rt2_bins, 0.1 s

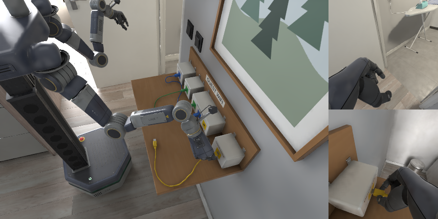R 538 -611 48, 46 -9 -88, -22 -98 -2, 2, tips 15 35 124, 17 60 125, 7 45 63, -10 43 56, -22 42 51. L 497 378 152, 40 -23 -88, -50 -87 0, 20, tips 14 -22 124, 15 -71 125, 7 -43 74, -10 -40 66, -22 -39 59. Base. Camera 208 -852 766, 27 58 -77, 91 -42 0

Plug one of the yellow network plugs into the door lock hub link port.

0 130 128 128 128 127 122 255 128 129 128 128 127 127 128 128 128 128 128 128 128 128 128 128 128 128 128 128 128 201 128 128 128 128 128 128 128 128 128 128 128 128 128 128 128 128 128 128
